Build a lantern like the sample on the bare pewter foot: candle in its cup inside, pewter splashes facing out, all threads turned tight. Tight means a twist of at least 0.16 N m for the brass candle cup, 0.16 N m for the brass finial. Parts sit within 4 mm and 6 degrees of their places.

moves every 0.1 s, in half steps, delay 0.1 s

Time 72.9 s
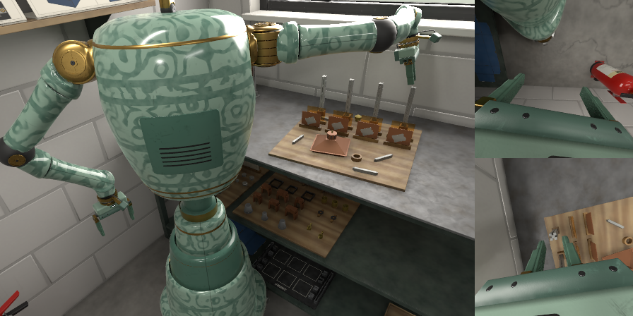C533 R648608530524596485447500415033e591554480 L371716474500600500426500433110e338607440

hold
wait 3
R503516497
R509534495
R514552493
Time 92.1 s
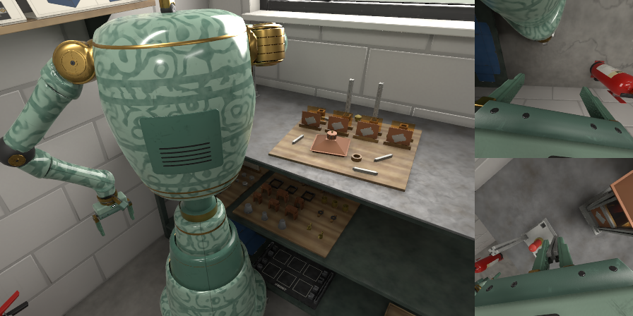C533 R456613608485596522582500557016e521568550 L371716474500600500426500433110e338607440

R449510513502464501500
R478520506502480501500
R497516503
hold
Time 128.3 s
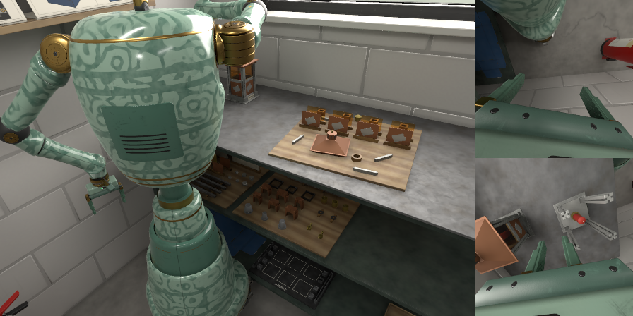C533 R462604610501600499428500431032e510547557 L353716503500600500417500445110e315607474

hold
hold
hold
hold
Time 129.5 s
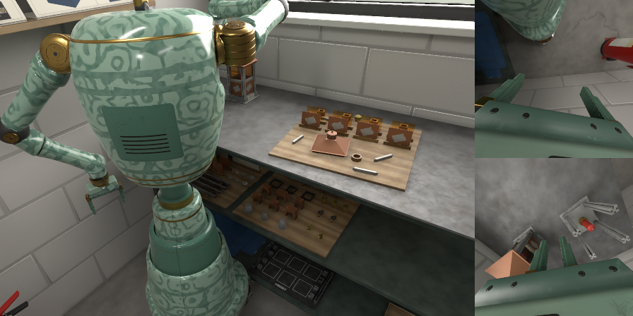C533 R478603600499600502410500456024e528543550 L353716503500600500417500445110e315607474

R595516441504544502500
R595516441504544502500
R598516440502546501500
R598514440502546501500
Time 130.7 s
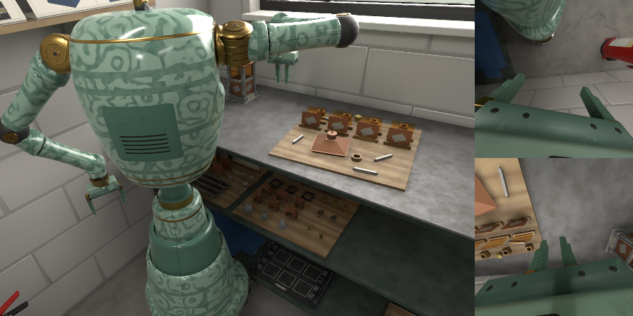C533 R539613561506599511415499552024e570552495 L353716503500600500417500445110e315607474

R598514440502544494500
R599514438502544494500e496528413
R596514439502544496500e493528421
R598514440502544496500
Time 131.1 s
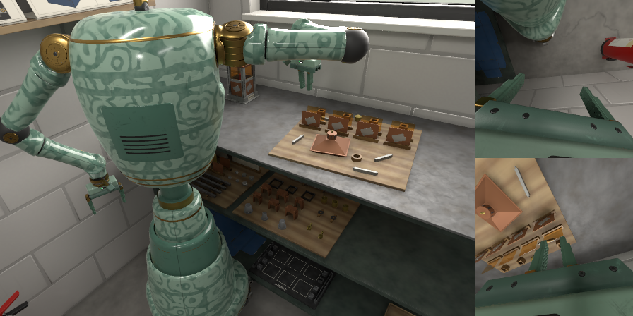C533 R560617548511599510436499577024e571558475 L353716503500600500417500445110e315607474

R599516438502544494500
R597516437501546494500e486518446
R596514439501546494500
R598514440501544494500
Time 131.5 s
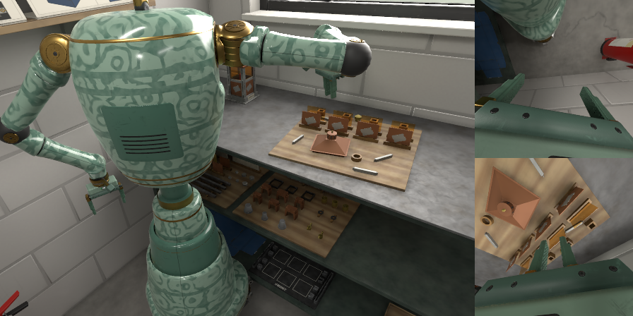C533 R581620535517598506465500594024e568562460 L353716503500600500417500445110e315607474

R599514438501544494500e489506469
R597514437501544494500e491510476
R594514438501544494500e495506487
R596512439501544494500e498502495
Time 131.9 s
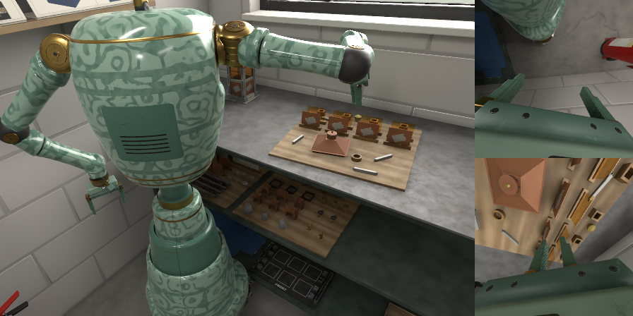C533 R602623521521598501498500600024e566564454 L353716503500600500417500445110e315607474

R596512439499544493500e499504502
R596514439499544493500e506500516
R593514440498544495500e508498523
R585514445498540495500e508502527
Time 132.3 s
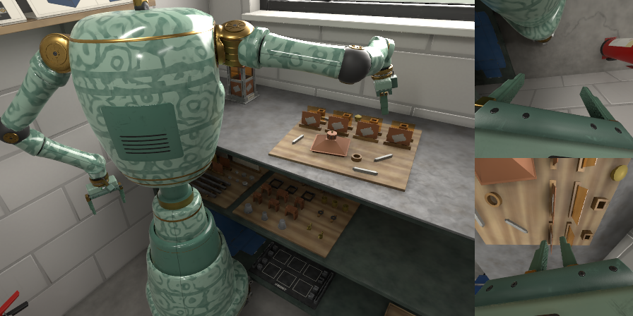C533 R623627508523597492531500595024e566565454 L353716503500600500417500445110e315606474

R569514456498534495500
R542524473498524495500
R517528492500514496500
R504518502
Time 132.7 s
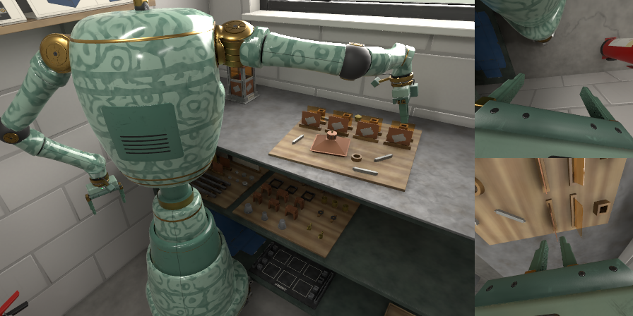C533 R634632500523596486552500586024e568565460 L353716503500600500417500445110e315607474

R502506501
hold
hold
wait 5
R497500501
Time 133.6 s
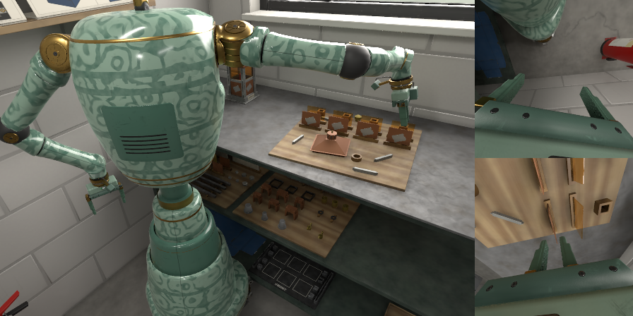C533 R635633500524596486553500585024e568565461 L353716503500600500417500445110e315607474

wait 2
R500500500
hold
R502502501
R509512495
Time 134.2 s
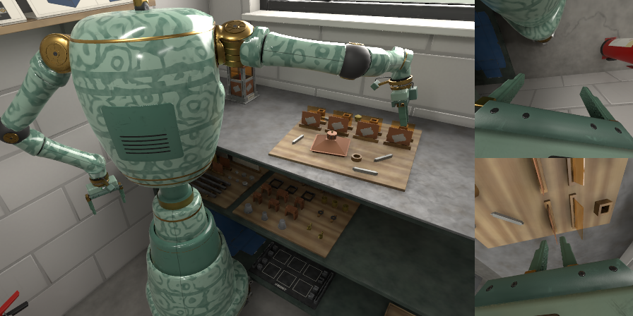C533 R635634500523596486553500585024e568565461 L353716503500600500417500445110e315607474

R517526490
R515534491
R508534497
R502520501500500500500
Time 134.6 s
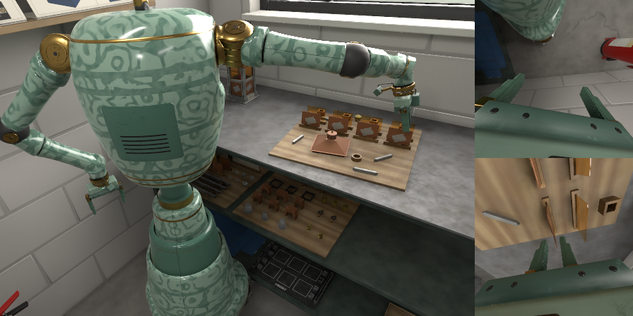C533 R637640499523596486553500585024e569565464 L353716503500600500417500445110e315607474

hold
hold
R498500499500500500476
hold
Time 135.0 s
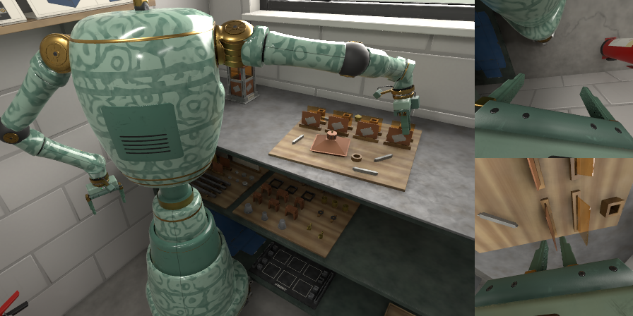C533 R637641499523596485553500585024e569565466 L353716503500600500417500445110e315607474

hold
hold
R500496500
R500482500
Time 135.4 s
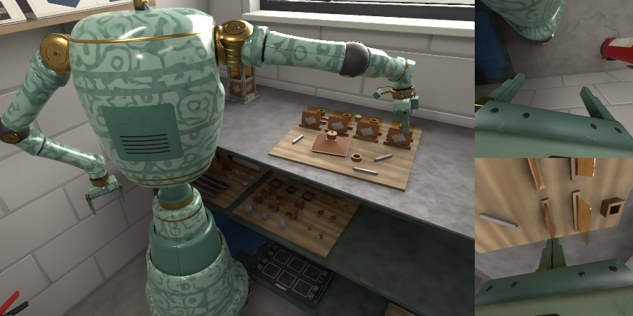C533 R637641499523596485553500585001e569565466 L353716503500600500417500445110e315607474

R500464500500496500500
R500446500500486500500
R499432502500472500500e491506466
R495420507499456502500
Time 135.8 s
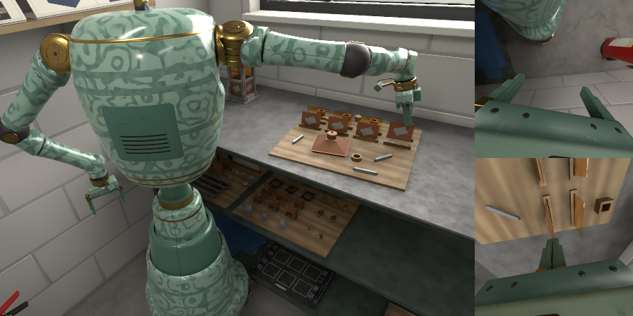C533 R637632499524596487546500589001e569564463 L353716503500600500417500445110e315607474

R486412513501446503500
R464422524499440502500
R441442536499438502500
R423458547499436502500e485512465
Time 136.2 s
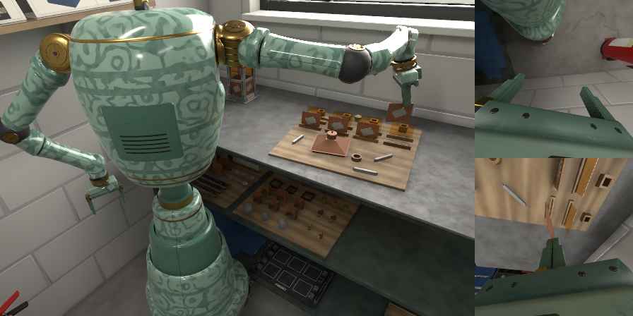C533 R632615503527596498507500600001e566564454 L353716503500600500417500445110e315606474

R412472553501438503500e485514470
R404480557501438503500e490506478
R399486559498438504500e494504489
R396490560498440504500e497506497
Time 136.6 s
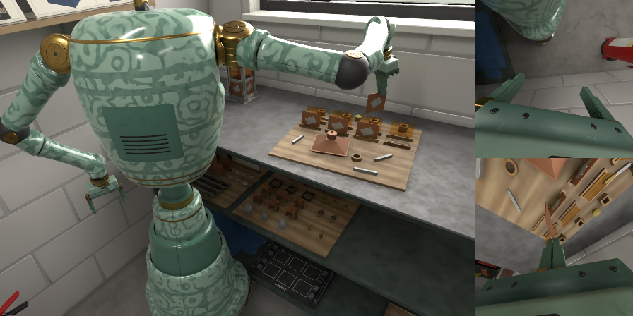C533 R613609514525596510462500592001e563566447 L353716503500600500417500445110e315607474

R398490560500440504500e501500503
R396490560498440504500e505498509
R395490557498440504500e508498517
R394490559498438504500e511498524
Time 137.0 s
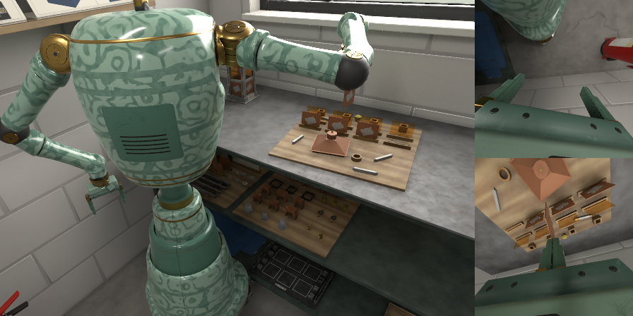C533 R591607526518597518426501567001e563567447 L353716503500600500417500445110e315607474

R395490557498440504500e514496532
R395490557499440502500e517494542
R395488557499440502500e519490547
R393488556498440504500e520482559
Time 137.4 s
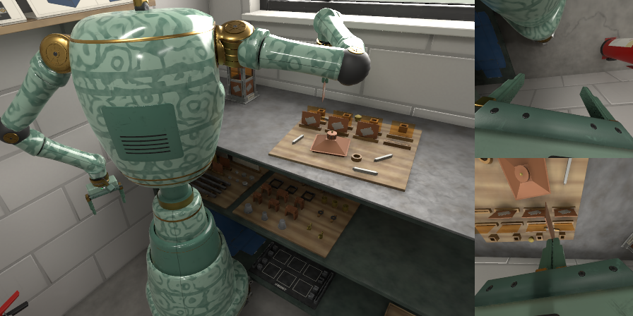C533 R569605538508597523404501529001e566566454 L353716503500600500417500445110e315607474

R393488556498440504500e521480563
R393490556499438502500
R396488555499440502500
R395488553499440502500
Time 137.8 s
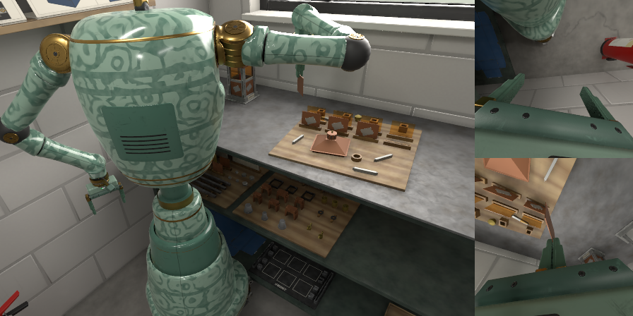C533 R547602550498597523401501484001e570561468 L353716503500600500417500445110e315607474

R395488553499440502500
R395490553499440502500
R395490553499440502500
R395488553497438501500
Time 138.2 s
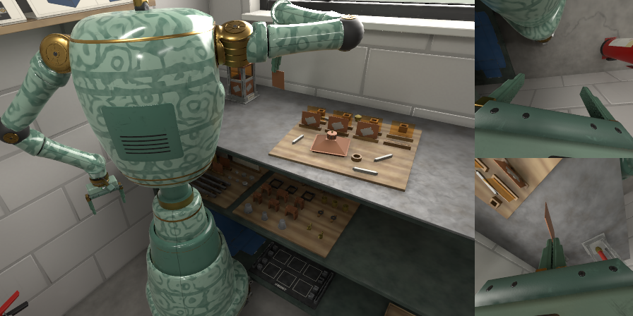C533 R525600562488598519418501443001e571553488 L353716503500600500417500445110e315607474

R395488551497440501500e467458608
R395488551500440500500e455460609
R397486552502440501500e447464603
R397488552500440500500e439476602
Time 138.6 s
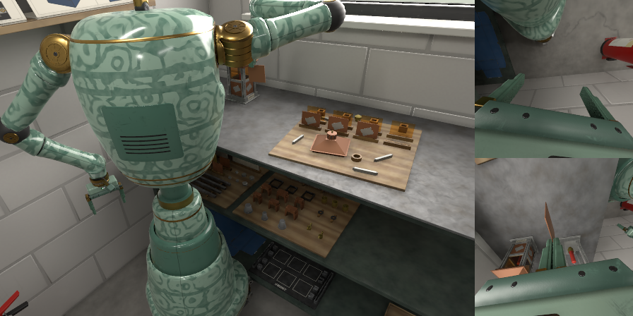C533 R503598573482598510451500413001e564544512 L353716503500600500417500445110e315607474

R398488550500442500500e429484598
R398488550500442500500e420490594
R400488550500440500500e415494585
R400488550500440500500e407498580
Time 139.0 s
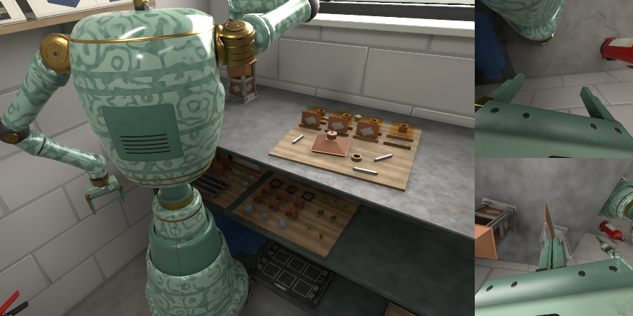C533 R482595584480598501492499400001e550540533 L353716503500600500417500445110e315607474

R397488552502440501500e397504573
R398488550502442501500e392502564
R400488550502442501500
R401490553503440499500
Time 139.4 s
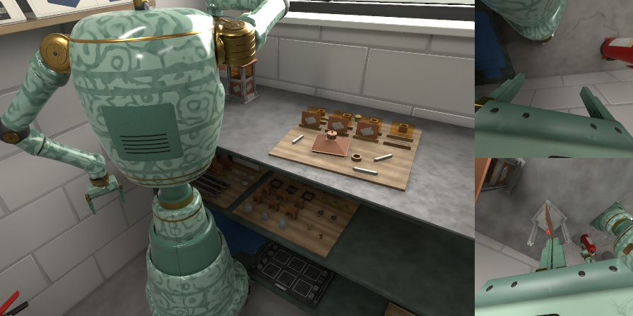C533 R461593595482598492536499407001e528540549 L353716503500600500417500445110e315606474

R402488551503440499500
R409490545503446499500
R422494538502454501500
R451508522502468501500
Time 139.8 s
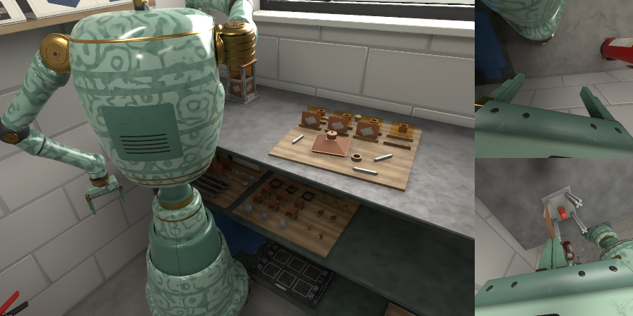C533 R441591606487598486571499430001e498543558 L353716503500600500417500445110e315607474

R478520510503482499500
R496516505
hold
R500500500502500501500
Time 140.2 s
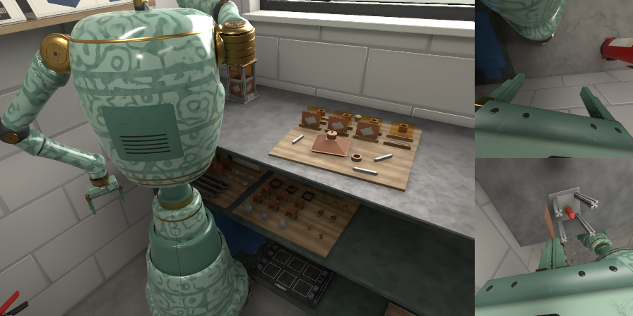C533 R437594608489598485579500439001e485546558 L353716503500600500417500445110e315607474

R498498499
hold
hold
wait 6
R500500485
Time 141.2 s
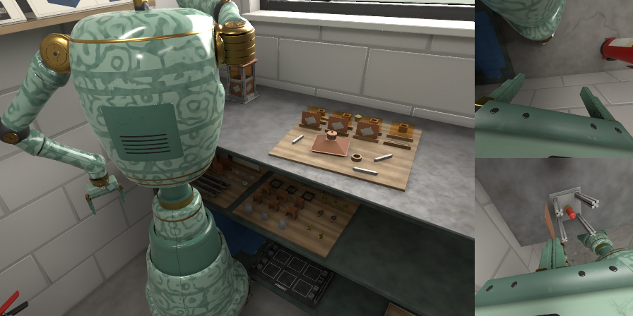C533 R436594608488598485579500439001e485546558 L353716503500600500417500445110e315607474

R497500471
R499500458
R496500453
R496506459
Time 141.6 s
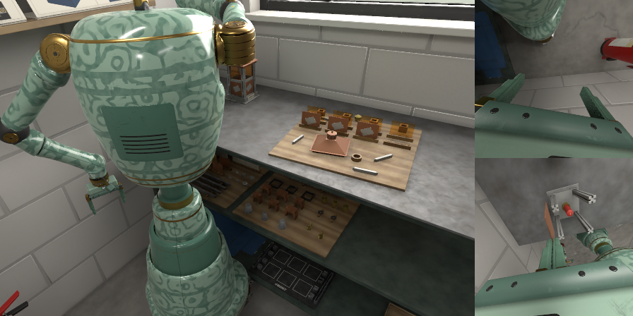C533 R436594603488598486579500439001e492545558 L353716503500600500417500445110e315607474

R497510472
R499514487
R500514496e502504501
R497508497e497500501
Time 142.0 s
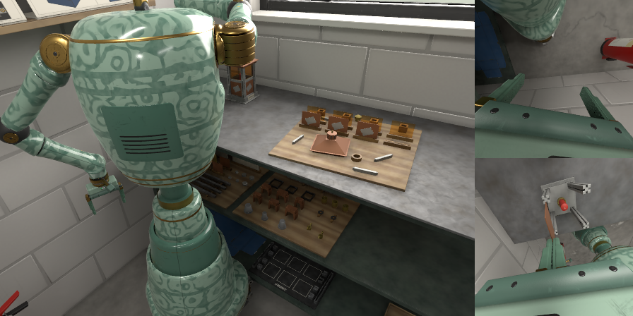C533 R435596597488598485579500439001e497546558 L353716503500600500417500445110e315607474

R497502497e497500501
R501502498494500504500e500504500
R506506502491500507500
R506508507491500507500
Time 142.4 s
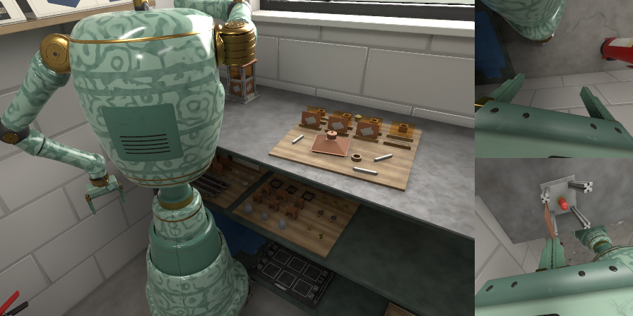C533 R435598596487598483579500439001e497547558 L353716503500600500417500445110e315607474

R504506506493500506500
R501504503496500505500
hold
hold
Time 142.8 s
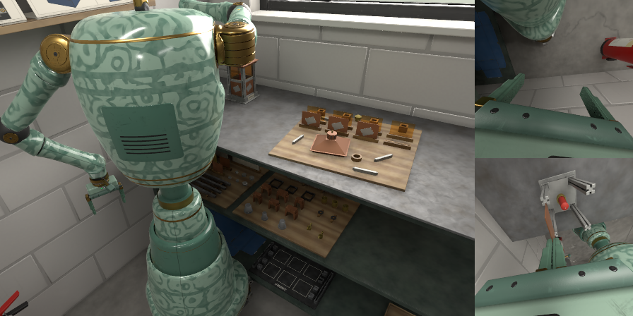C533 R436599598483596478579500439001e496549559 L353716503500600500417500445110e315607474

hold
R501512498501500498500
R501530498
R501546498
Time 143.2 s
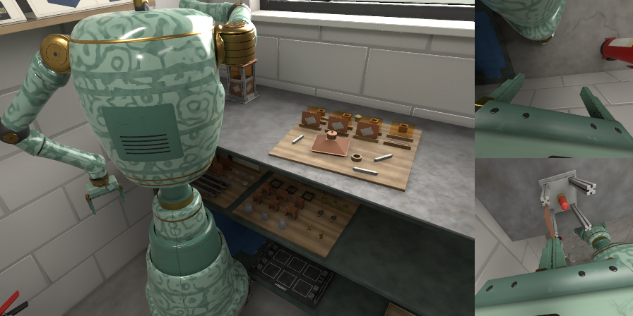C533 R436600598483596478579500439001e496550559 L353716503500600500417500445110e315607474

R500558500
R500574500
R501584498
R503584499
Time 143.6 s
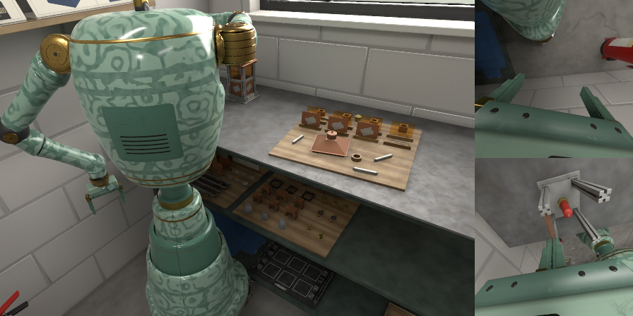C533 R436613598483596478579500439001e496558559 L353716503500600500417500445110e315607474

R503578499
R501566498e491532496
R501552498
R501536498
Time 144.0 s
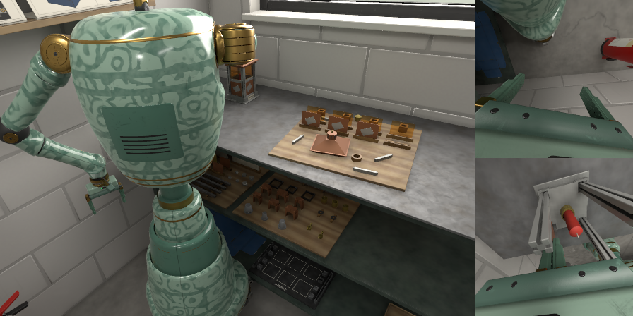C533 R436630598483596478579500439001e495567558 L353716503500600500417500445110e315607474

R501526498
hold
R502502501
hold
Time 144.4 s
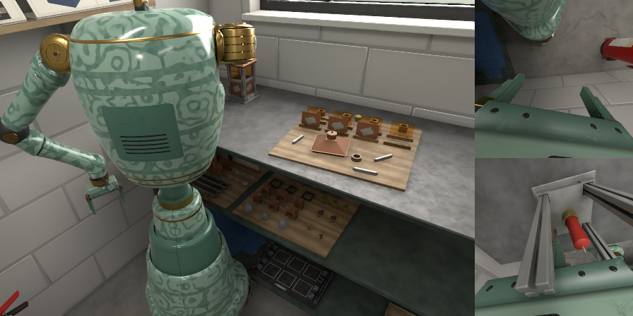C533 R436636598483596478579500439001e494570557 L353716503500600500417500445110e315607474

hold
R500500500500500500500
hold
hold
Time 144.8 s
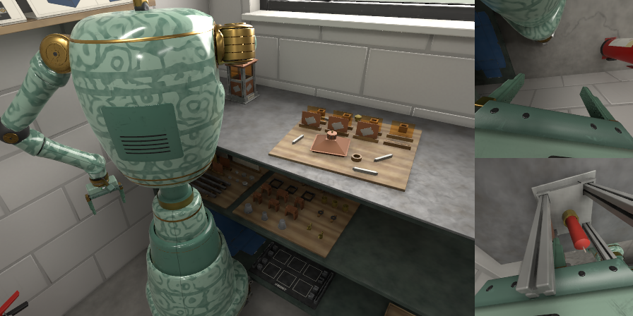C533 R436636598483596478579500439001e493570557 L353716503500600500417500445110e315607474

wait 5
R500500500500500500521
hold
hold
hold
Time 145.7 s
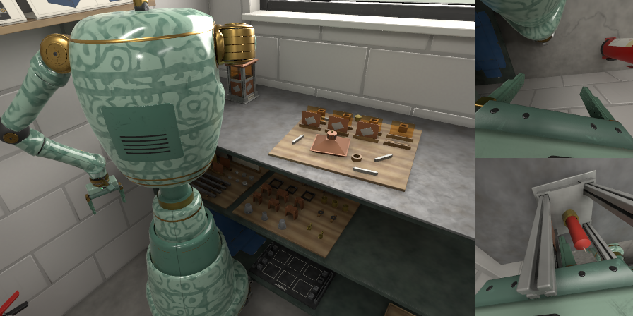C533 R436636598483596478579500439022e493571557 L353716503500600500417500445110e315607474

R501494498
R501478498501500498500
R502460501
R500438500
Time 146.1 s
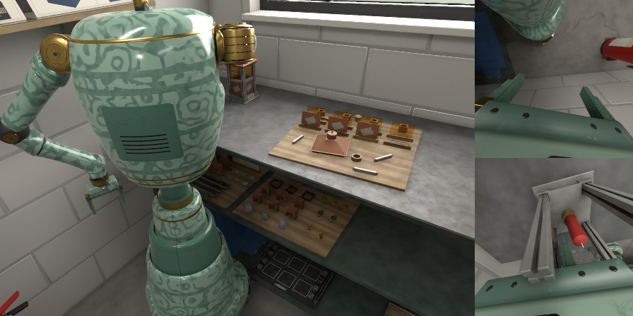C533 R436633598484596478579500439022e494569557 L353716503500600500417500445110e315607474

R500416500
R500400500
R508400497500506500500
R540432482500516500500e564454497
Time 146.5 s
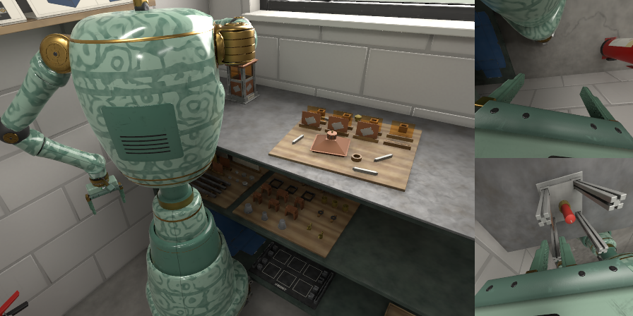C533 R436615598483596479579500438022e496560559 L353716503500600500417500445110e315607474

R574468469497526501500e604470486
R595492461497530501500
R601500457497528501500
R602502455498528499500
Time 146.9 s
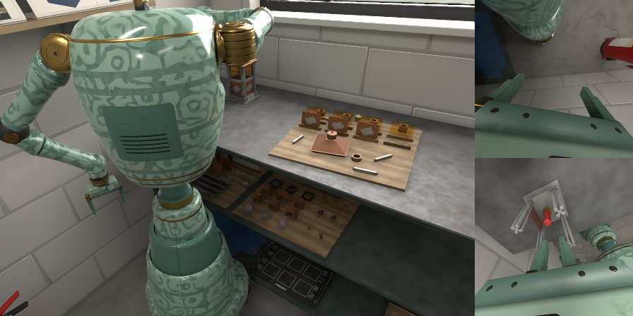C533 R452608591479596482566500425022e516553556 L353716503500600500417500445110e315606474

R600502456498530499500
R603504457498530499500
R603504457498528499500
R603504457498528499500
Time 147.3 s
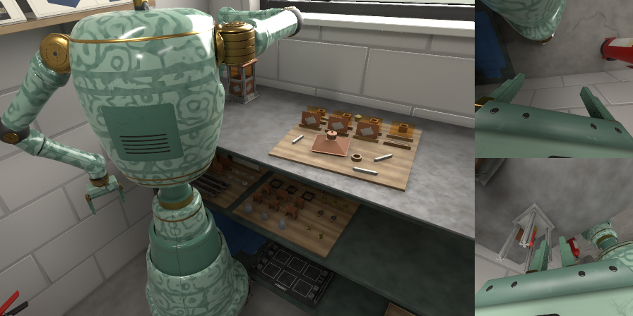C533 R474609582476596487548500412022e539553544 L353716503500600500417500445110e315606474

R601504457497528501500
R601504457497530501500
R603502457498530499500
R603502457498530499500
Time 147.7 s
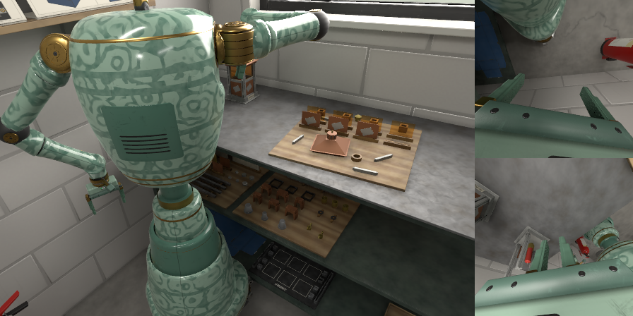C533 R495609573473596493528500404022e557554526 L353716503500600500417500445110e315606474

R603504457498528499500
R603504457498528499500
R603504457499528497500
R603504457501530498500
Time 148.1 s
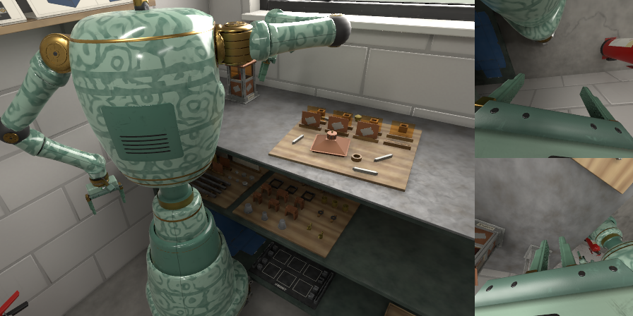C533 R517610564472596498507500400022e568554505 L353716503500600500417500445110e315606474

R601502457500530500500
R601502457498528499500
R601504458498528499500
R602508461500530500500e501506426
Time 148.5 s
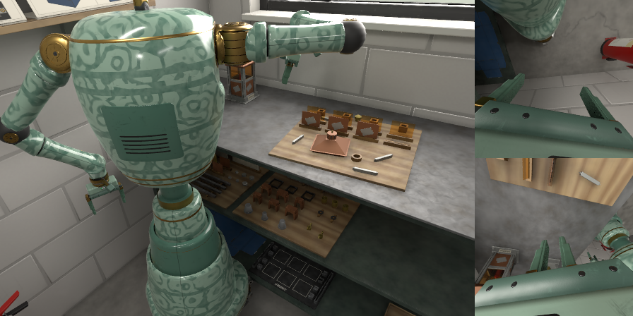C533 R539610554473596504485500401022e572554484 L353716503500600500417500445110e315606474

R600518460500532500500e498510434
R584540467499534497500e498508449
R564564473499534497500e497504466
R534578486501530498500e499504487
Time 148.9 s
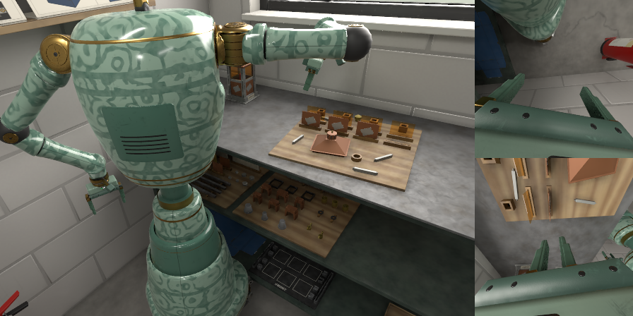C533 R559617547475596511461500408022e571555470 L353716503500600500417500445110e315607474

R512578497501522498500e502504501
R502562501501514498500e502502510
R500544500500508500500e502500510
R498522499500504500500e502500505
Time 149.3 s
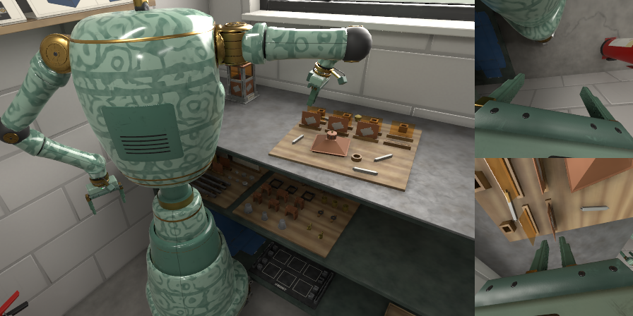C533 R562632546477596514448500415022e571556469 L353716503500600500417500445110e315607474

Re500502500
R498500499
hold
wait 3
R489514506500500500503
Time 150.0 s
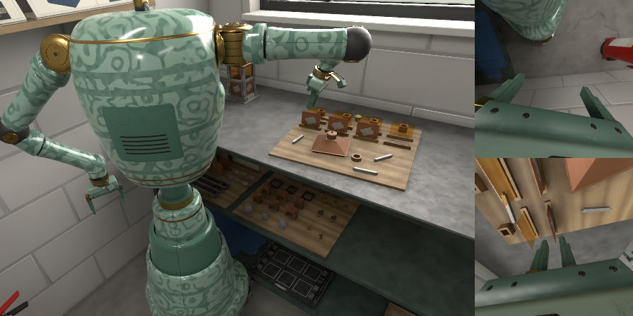C533 R562633546477596515447500415022e571556469 L353716503500600500417500445110e315607474

R478528510
R483536508
R494536504
R499522502
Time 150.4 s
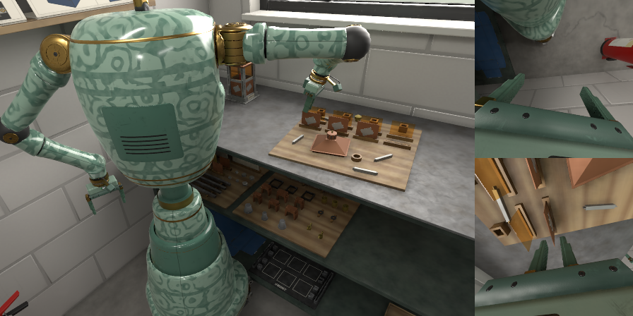C533 R559639547477596514447500415025e571556473 L353716503500600500417500445110e315607474

hold
hold
hold
hold
R501500498500500500475
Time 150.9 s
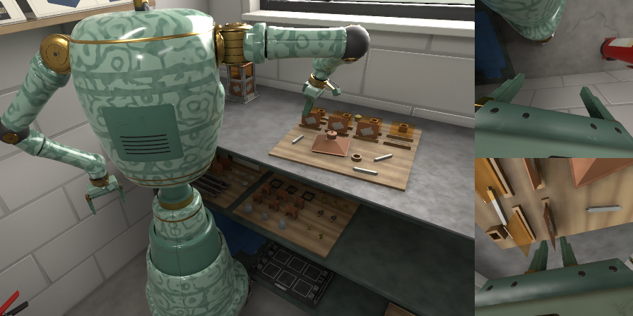C533 R559641548477596515447500415025e571557474 L353716503500600500417500445110e315607474

hold
hold
hold
R500496500
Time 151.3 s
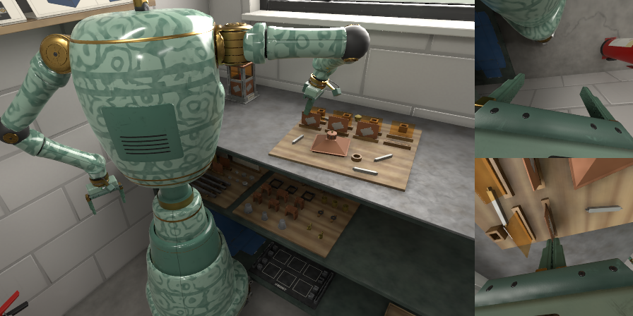C533 R559642547477596515447500415001e571557474 L353716503500600500417500445110e315607474

R500484500
R497468501
R487458505
R472454510
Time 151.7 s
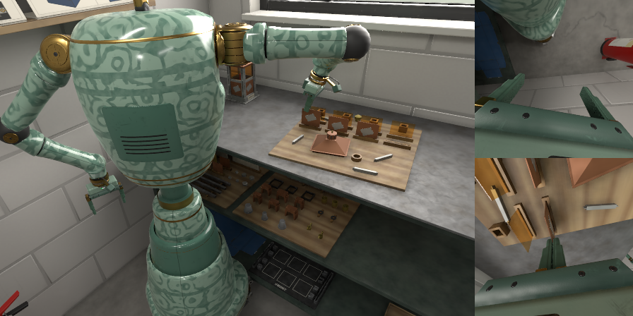C533 R558637547477596515447500415001e571556473 L353716503500600500417500445110e315607474

R446456520499502497500
R424462530
R410464533498502499500
R408464532498502499500
